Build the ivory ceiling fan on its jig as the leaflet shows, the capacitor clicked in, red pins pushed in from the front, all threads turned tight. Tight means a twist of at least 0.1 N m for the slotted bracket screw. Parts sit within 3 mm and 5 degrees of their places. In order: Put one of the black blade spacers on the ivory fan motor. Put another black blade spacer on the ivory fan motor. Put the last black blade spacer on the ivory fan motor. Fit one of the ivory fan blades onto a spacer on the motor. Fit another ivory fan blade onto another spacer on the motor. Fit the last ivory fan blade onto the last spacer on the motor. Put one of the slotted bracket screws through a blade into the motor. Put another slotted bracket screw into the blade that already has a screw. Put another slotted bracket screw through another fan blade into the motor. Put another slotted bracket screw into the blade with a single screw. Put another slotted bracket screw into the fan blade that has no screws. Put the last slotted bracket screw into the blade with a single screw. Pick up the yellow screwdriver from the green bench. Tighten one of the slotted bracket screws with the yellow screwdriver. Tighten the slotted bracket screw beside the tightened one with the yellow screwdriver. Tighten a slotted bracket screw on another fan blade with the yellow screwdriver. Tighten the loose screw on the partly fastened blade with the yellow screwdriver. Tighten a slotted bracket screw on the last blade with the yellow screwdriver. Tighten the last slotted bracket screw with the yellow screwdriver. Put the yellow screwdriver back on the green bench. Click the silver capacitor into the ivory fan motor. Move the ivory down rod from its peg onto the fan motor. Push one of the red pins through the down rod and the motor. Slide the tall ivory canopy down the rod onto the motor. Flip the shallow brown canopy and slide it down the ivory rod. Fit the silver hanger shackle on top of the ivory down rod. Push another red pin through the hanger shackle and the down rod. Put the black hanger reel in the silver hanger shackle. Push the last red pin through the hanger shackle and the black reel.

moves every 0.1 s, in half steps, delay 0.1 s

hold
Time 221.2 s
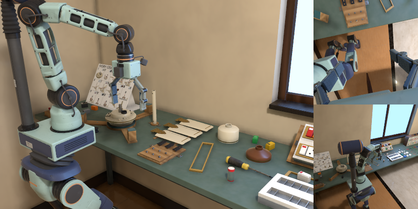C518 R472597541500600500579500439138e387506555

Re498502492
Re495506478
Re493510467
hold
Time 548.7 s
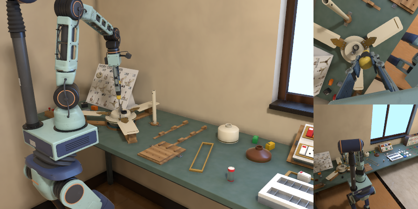C518 R445608662505600502491502400031e412504585

R501502503500612500500
R501502503502610501500
R502502501502612501500
R502502501502612501500
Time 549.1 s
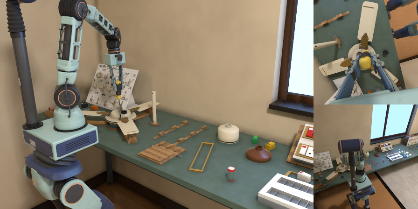C518 R445608662503600497414501449031e416505587

R502502501500612500500
R502502501500604500500
R502502501500564500500
hold
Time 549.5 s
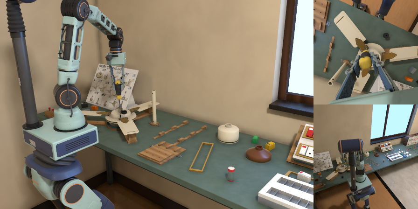C518 R446608662500600496401500514031e417505588

R500500500501502498500
hold
hold
R502496501
R502492501500492500500
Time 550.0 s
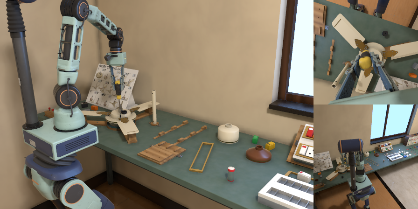C518 R445608662500600496402501518031e417505588

R499492502501454498500
R497496501501412498500e497498491
R497498498500392500500
R499500497499390502500
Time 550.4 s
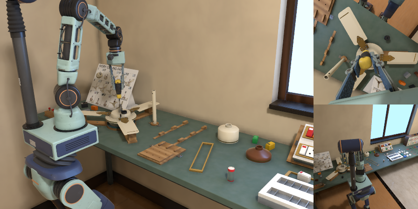C518 R445607662503600497404502473031e416505587

R498500499500392500500
R497500501500390500500
R498500499498388499500
R499500497500390500500
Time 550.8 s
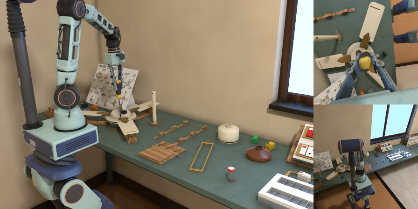C518 R445607662504600500456502410031e413504585

R499498497500390500500
R499498497500388500500
R501500498498390499500
R501500498498390499500
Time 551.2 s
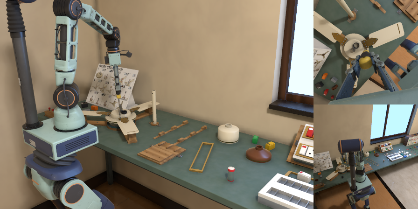C518 R445607662503600504538502407031e410504584

R502500497500390500500
R503500499500388500500e510502495
R503500499500388500500
R503498499500390500500
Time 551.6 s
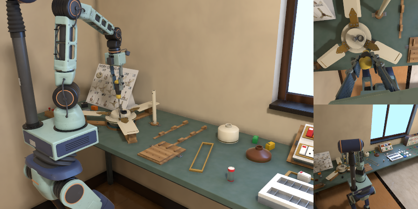C518 R445607661501600505594501467031e412504583

R502498501500390500500
R503500499498388499500e534504496
R503500499500388500500
R502500501500390500500e543508492
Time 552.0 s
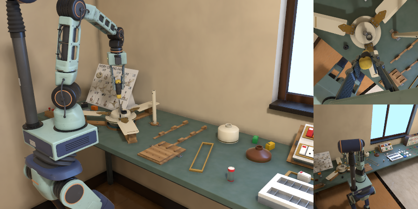C518 R446607661497600504592501539031e416504583

R501500503500388500500
R501500503500390500500
R501500503500390500500e561518490
R501500503501388498500
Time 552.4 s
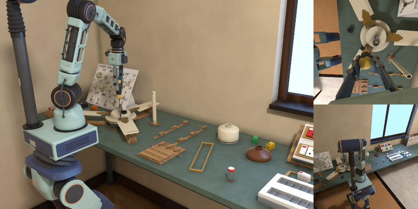C518 R446607662495600500522501597031e430508581

R501500503502390501500
R499500502500390500500
R499500502500390500500
R497498501500390500500
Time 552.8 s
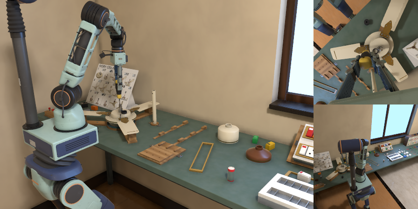C518 R446607662497600497441500581031e445514579

R497500501500390500500
R497502501500398500500
R499504502500436500500
R500508500500478500500
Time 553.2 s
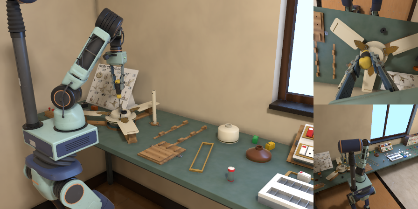C518 R446607662500600497402501517031e456521579

hold
hold
R500504500
hold
hold
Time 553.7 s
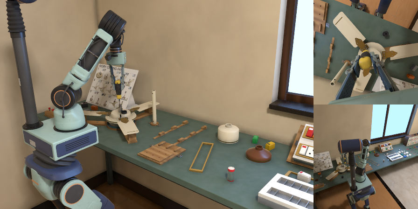C518 R446607662500600496401501513031e456521579

R501500496
R499494494
R499494494
hold
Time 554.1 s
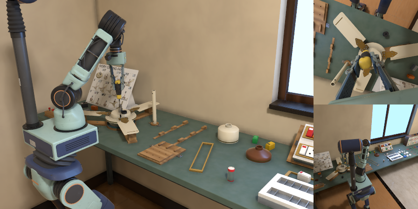C518 R446607662500600497401501514031e456521578

R498504499
R498508499
R500506500500498500500
hold
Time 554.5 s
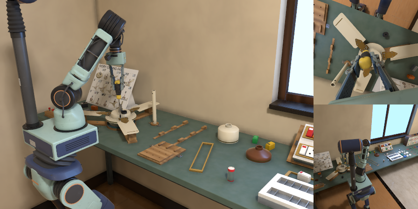C518 R445607661500600496401501514031e456521578

hold
R500500500
R499494502
hold
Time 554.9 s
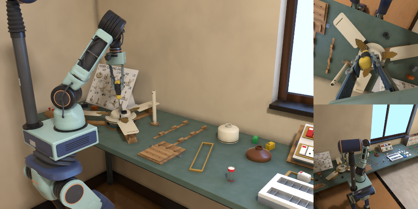C518 R445607661500600496401501513031e456521578

hold
R500504500
R500508500
R500506500
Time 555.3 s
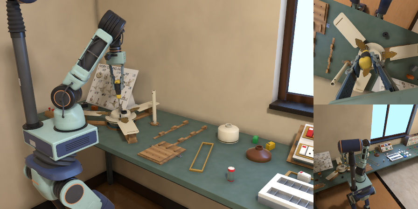C518 R445607661500600496401501513031e456521578

hold
hold
R502498501
R502496501
R502500501
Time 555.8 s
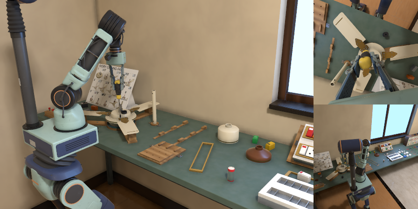C518 R445607662500600496401501513031e456521578

R500506500
hold
hold
hold
R503500499500548500500
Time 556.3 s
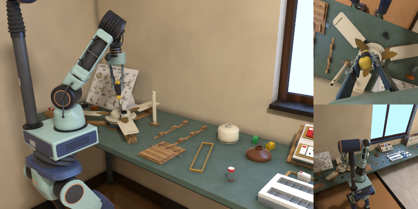C518 R445608662500600496401501513031e456521579

R503502499500594500500
R503502499500610500500
R501502498500610500500
R501502498500610500500
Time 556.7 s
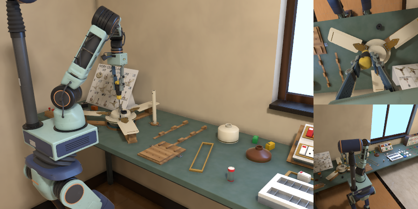C518 R446608662496600498430499572031e445514578

R501502498500610500500
R501502498500610500500
R498502499500610500500
R498502499498610499500
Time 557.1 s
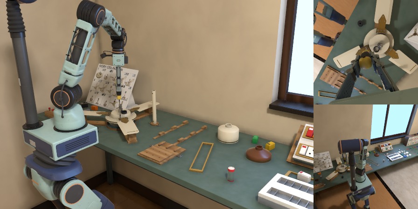C518 R446608661494600502507499600031e430508580

R498502499498612499500
R498502499500610500500
R498502499500610500500
R498502499500610500500
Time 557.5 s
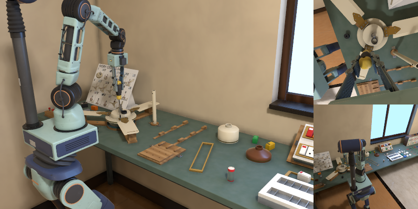C518 R446608661495600505572500569031e419505582

R498502499500608500500
R498502499500610500500
R497502501500612500500
R499502502500612500500
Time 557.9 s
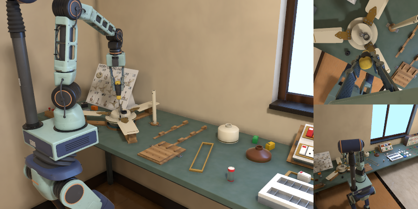C518 R445608661500600508598501482031e409504583

R499502502499612502500
R502502501501610503500
R500502500502610501500
R499502502500612500500
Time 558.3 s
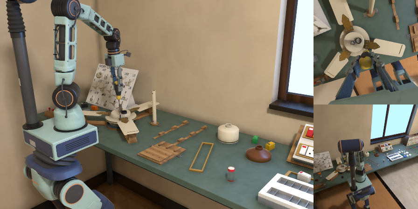C518 R445608661504600505552503414031e409504583

R498502503500612500500
R501502503502612501500
R502502501502612501500e526502508
R503502502502612501500
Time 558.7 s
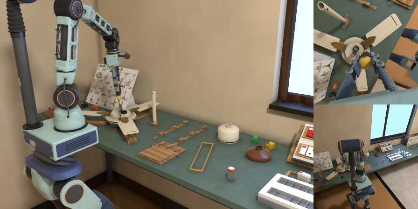C518 R445608662506600501470502405031e414504585

R503502502502612501500
R503502502502612501500
R503502502500606500500
R502502501500580500500
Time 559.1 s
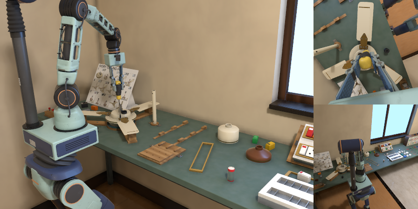C518 R445608662503600497409501459031e417505587

R502502501501552498500
R501502498501540498500
R503502499500538500500
R502502501500536500500
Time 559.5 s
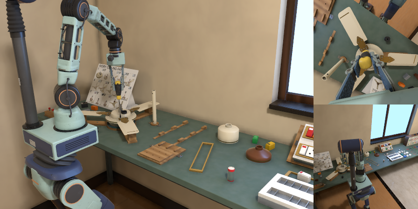C518 R445608662501600496400501498031e418505588

R502502501501534498500
R500500500501520498500
hold
hold
